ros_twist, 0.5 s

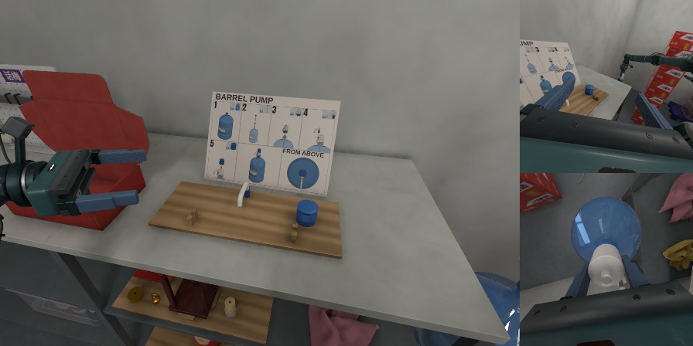R 379 -706 852, 0 1 -100, 38 93 0, 55. L 465 165 1121, 17 -98 -7, -99 -17 -1, 110. Base. Camera 117 -8 1353, 82 -8 -57, -10 -100 0

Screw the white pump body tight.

right_twist: {linear: {x: 0.001, y: 0.000, z: 0.001}, angular: {x: 0.01, y: -0.01, z: 0.22}}
right_gripper: {position: 0.066}
left_twist: {linear: {x: 0.000, y: 0.000, z: 0.000}, angular: {x: 0.00, y: 0.00, z: 0.00}}
left_gripper: {position: 0.110}
cmd_vel: {linear: {x: 0.000, y: 0.000}, angular: {z: 0.000}}
